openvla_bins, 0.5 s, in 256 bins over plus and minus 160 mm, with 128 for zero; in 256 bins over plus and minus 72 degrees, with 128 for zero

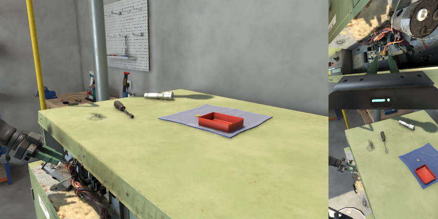R -369 169 861, 82 49 29, -13 -33 93, 28. Camera 1437, -1 -97 -25

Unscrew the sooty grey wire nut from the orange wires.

142 136 133 155 147 137 66
